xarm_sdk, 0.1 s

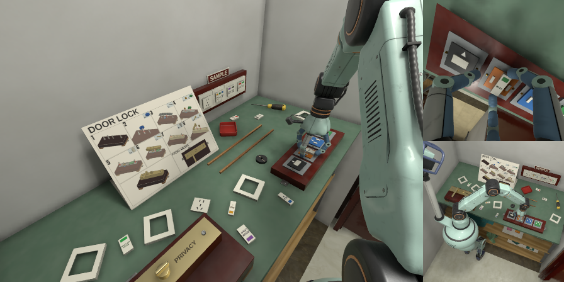R 291 -435 57, -1 10 -99, 10 -99 -10, 56, tips 0 -35 146, 32 18 146, -32 17 146. Base. Camera 65 182 547, 65 -48 -60, -63 -77 -6
arm.set_servo_cartesian([290.9, -434.6, 57.3, -174.2, -0.2, 5.6])
arm.set_gripper_position(335)
arm.move_thumb(0.0, -34.6, 145.9)
arm.move_index(32.4, 17.6, 146.2)
arm.move_middle(-32.2, 17.2, 146.0)
base.move(0.0, 0.0, 0.0)

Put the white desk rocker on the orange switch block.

arm.set_servo_cartesian([290.9, -433.1, 58.8, -174.1, -0.1, 5.6])
arm.set_gripper_position(386)
arm.move_thumb(0.0, -39.7, 146.4)
arm.move_index(34.7, 20.4, 146.7)
arm.move_middle(-35.1, 20.3, 146.1)
base.move(-0.1, 0.0, 0.0)
